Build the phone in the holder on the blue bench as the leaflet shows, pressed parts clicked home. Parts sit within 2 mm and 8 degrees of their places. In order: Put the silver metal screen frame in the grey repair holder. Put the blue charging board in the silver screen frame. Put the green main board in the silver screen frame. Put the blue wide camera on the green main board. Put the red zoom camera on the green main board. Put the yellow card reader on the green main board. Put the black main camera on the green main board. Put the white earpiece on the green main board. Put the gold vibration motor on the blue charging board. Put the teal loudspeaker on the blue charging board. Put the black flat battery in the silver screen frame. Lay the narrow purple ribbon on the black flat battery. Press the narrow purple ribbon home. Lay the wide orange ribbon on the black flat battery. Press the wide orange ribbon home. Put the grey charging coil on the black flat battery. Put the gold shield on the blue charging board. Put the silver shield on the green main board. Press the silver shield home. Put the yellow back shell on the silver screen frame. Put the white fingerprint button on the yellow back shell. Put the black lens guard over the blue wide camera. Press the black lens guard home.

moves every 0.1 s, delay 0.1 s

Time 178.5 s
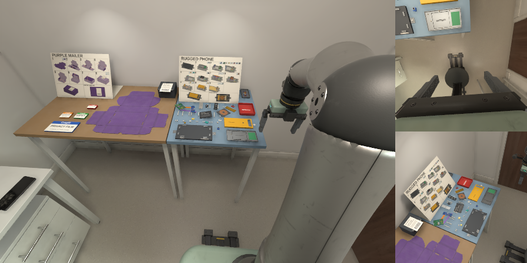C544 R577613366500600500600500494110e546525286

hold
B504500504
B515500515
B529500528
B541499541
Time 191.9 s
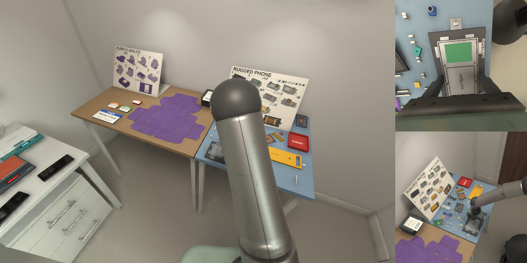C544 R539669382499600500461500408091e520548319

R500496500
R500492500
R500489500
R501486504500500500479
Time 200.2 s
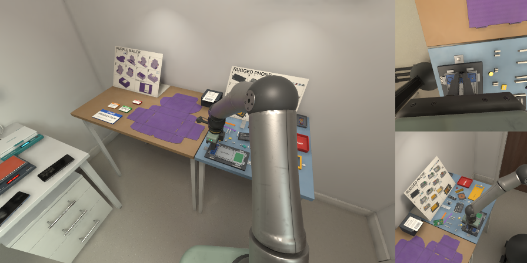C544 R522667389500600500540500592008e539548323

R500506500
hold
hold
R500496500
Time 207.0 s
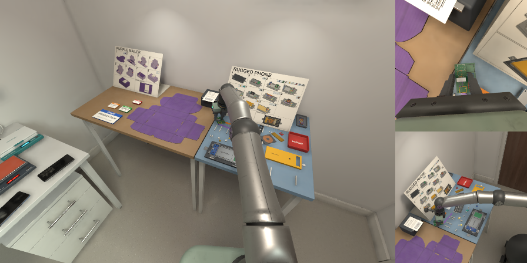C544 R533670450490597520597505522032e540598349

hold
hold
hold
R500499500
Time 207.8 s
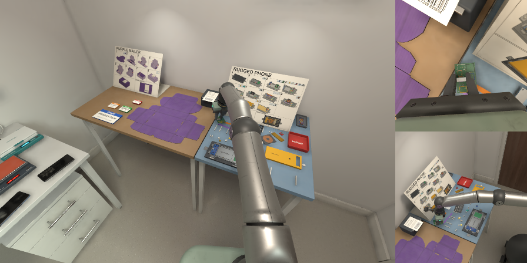C544 R533666450490597520597505522022e540597349

R500486500
R500490500
hold
hold
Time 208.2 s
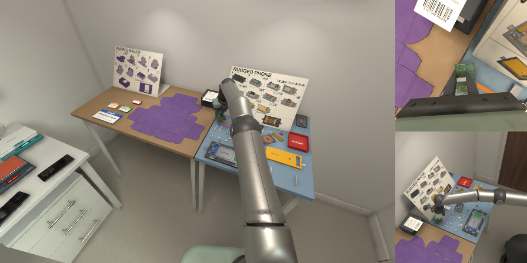C544 R533662450490597520597505522022e540595348

hold
R503495490500503500500
R505491478501506500500
R507489467501508499500
R509494460501510499500
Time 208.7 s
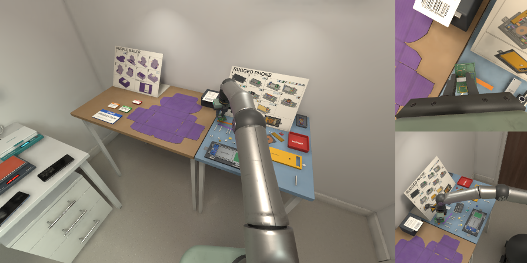C544 R534660444492597522599505516022e540576342

R510497452501511499500
R512498446501513499500
R513500443500514499500e489456466
R513501441500514499500e488462466
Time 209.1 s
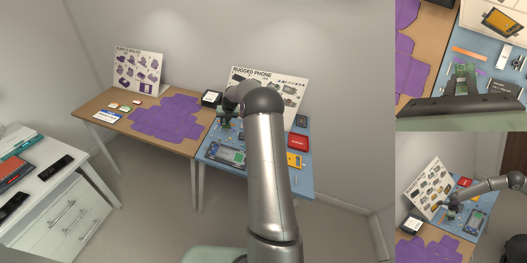C544 R539658422498596526600503497022e538553327

R513502441500515498500
R513504442500515498500
R512506446500513499500
R511507450500512499500
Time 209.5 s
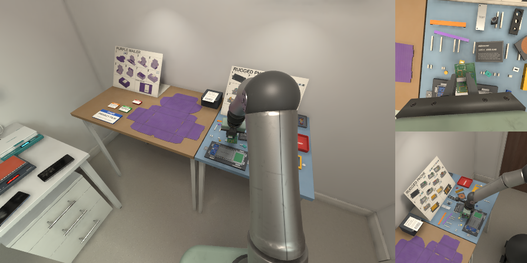C544 R545659397506596527597502475022e534540313

R509509457500511499500
R507512466500509498500
R506511478500506499500
hold
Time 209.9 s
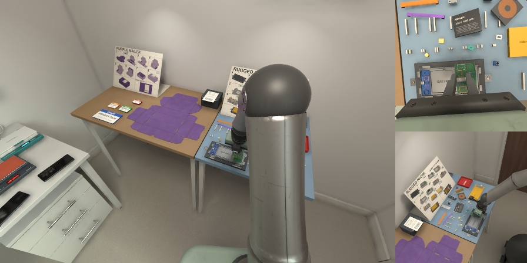C544 R549663380511596527592500462022e531537308

hold
R499500500
hold
hold
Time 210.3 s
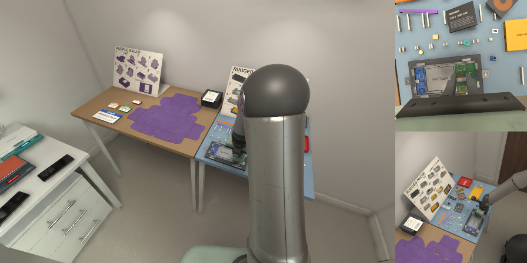C544 R550664378511596527592500460022e531536308

R499501502
R499502502500499499500
R501504501500497499500
R500504500500499500500
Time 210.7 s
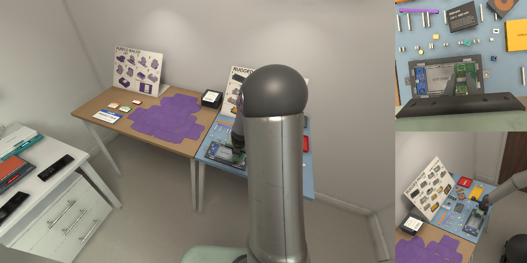C544 R550664379512596527592500461022e531537308

R498502499500504500500
hold
R500501498500498500500
R500501499
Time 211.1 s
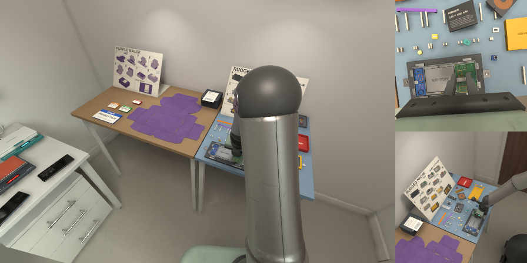C544 R550665378513595527591499459022e529537309

R499501501499501501500
R499502502
R500502501500500500500
R500504500
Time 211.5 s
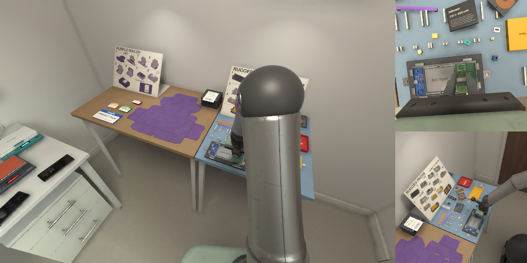C544 R549666379512596526592500460022e530538309

R500507499
R500510500
R500511499
R500512500
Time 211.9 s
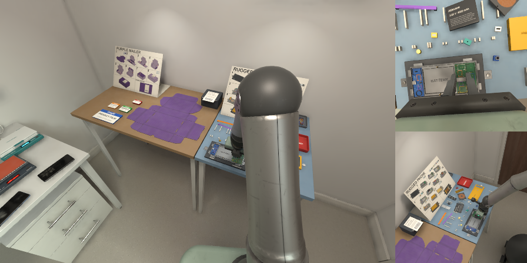C544 R550667379512595527592500460022e530539311

hold
R500508500
R500503500
R500500500
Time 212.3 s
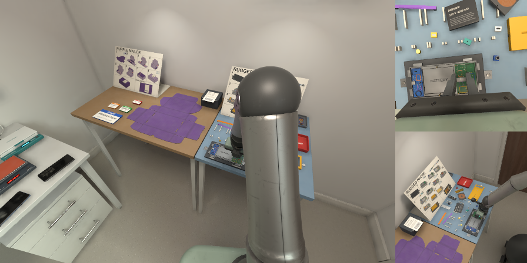C544 R550667379512595527592500460022e530539311

R500498500
hold
hold
R500499499
R500501499500500500510
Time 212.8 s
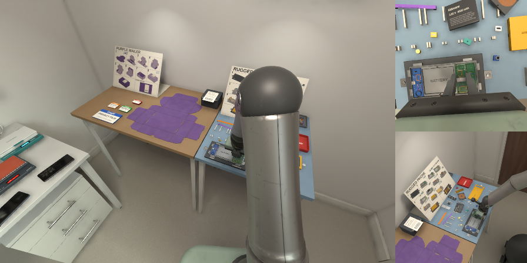C544 R550667378512596527592500460022e531538310

R499501499500500500506
R502502498
hold
R500501499
R500498499
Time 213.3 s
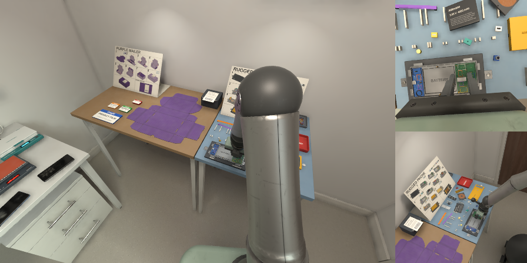C544 R549667379512596527592500460028e531538310

R500493499
R500488500
R504487500499500500495
R523488501494504503500
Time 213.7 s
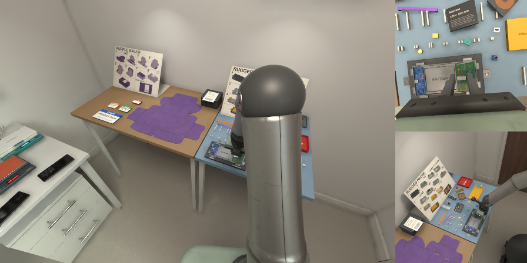C544 R549663378512596527592500460028e531536307

R542491503489508506500
R549496504487509507500
R545500503488509507500
R537504502490508506500
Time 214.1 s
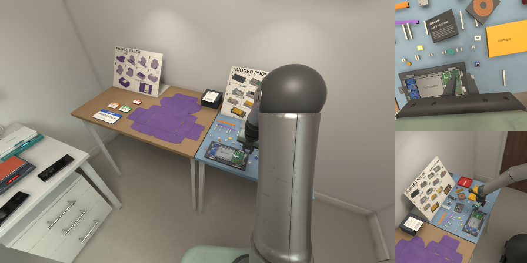C544 R567660380506599510586500450023e544540313

R529506502492506505500
R516504501
R505501500499501501500
hold
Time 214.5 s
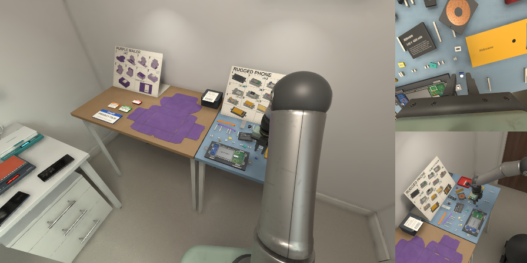C544 R577662380500600500583500444023e549544318

hold
R497510496500499499500
R493519492
R494520494
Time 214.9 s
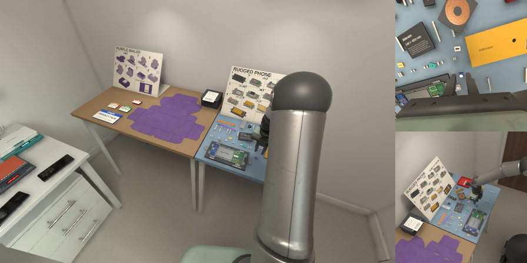C544 R576665379500600500583499444023e549545319

R498515498
R500510500
R500506501
hold
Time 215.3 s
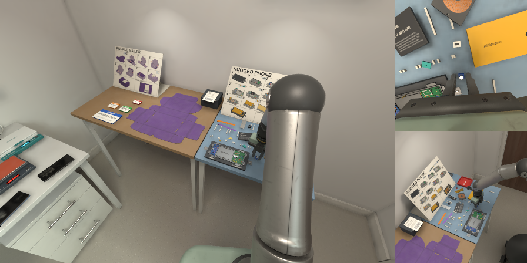C544 R575671378501600500583499444023e549547321

hold
hold
hold
R500500500500500500484
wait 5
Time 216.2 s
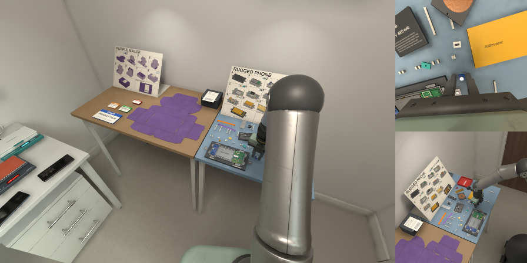C544 R575671378501600500583499444013e549547321

hold
R500497500
R500494499
R500490499
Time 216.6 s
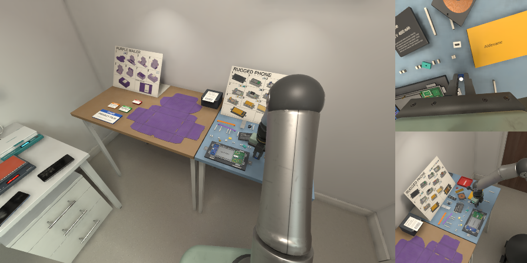C544 R575670378501600500583499444013e549547321

R500488500
R500487501
R500488500
R500493500
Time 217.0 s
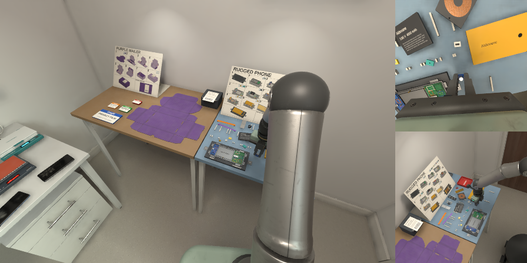C544 R575665378501600500583499444013e548544318

hold
hold
R500500500
R500499500500501500500
R496494500500508500500
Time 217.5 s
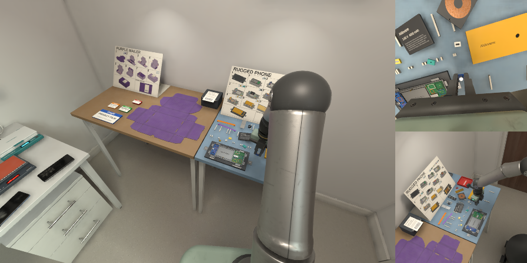C544 R575664378501600500583499444013e548543317

R491490499500516500500
R487491498500524500500
R485493498500530500500
R482496498500534501500
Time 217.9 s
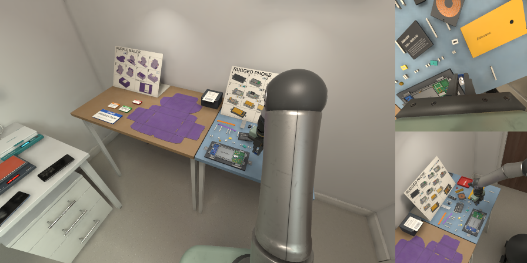C544 R571660377501600500563500422013e542541315

R481498497500537501500
R481500497500538500500
R481502498500537500500
R482505498500535500500
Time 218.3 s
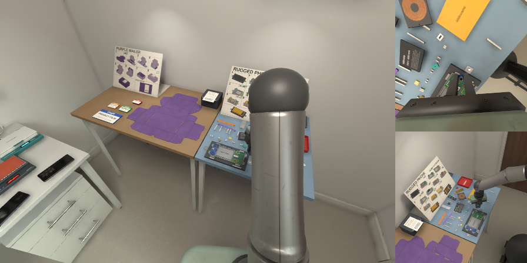C544 R564659376500600500518500402013e535541314

R484507498500532500500
R487509498500526500500
R491512499500519500500
R495509499500510500500
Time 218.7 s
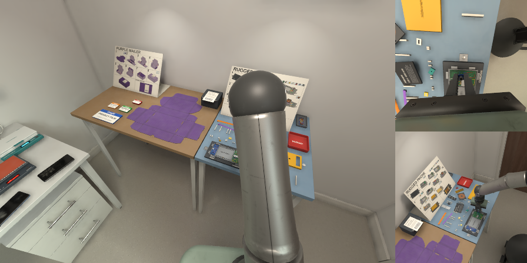C544 R556662375500600500470500405013e527543315

hold
hold
R501500500500500500500
hold
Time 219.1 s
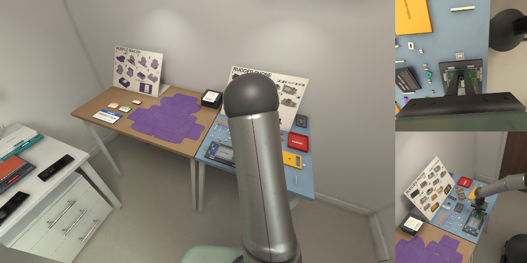C544 R555665375500600500461500408013e526544316

R500503501
R500506501
R500506500500501500500
R500504500
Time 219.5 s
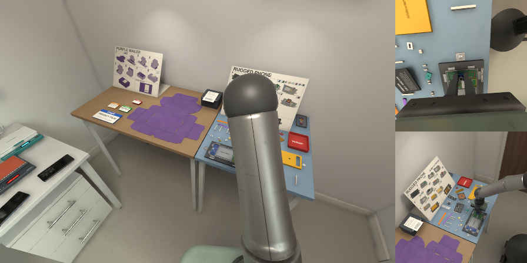C544 R555666375500600500461500408013e526545317

R500505500
R500506500
R500509500
R500512500
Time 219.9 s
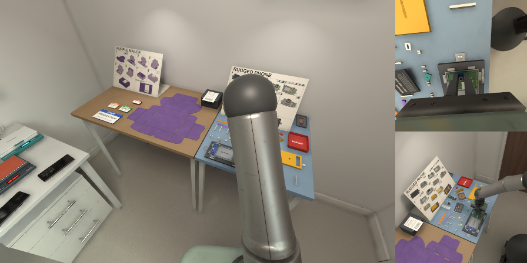C544 R555668376500600500460500408013e526545318

hold
hold
R500506500
R500501500
R500499500
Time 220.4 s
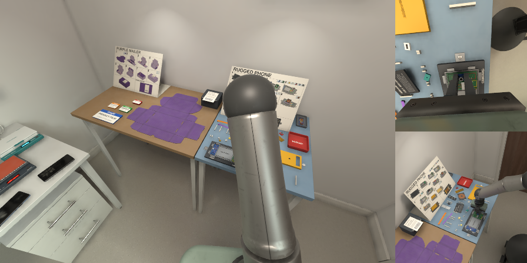C544 R555668375500600500460500408013e526545318

R500498500
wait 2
R500499500
R500500500500500500510
R500501500500500500506
hold
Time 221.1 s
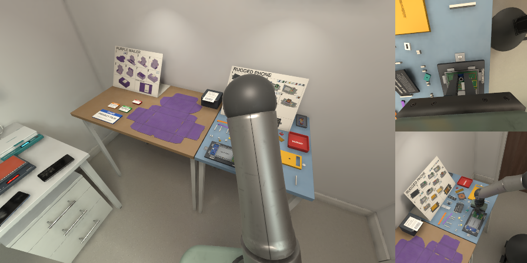C544 R555668375500600500460500408022e526545318

hold
R500500500
R500496500
R500492500
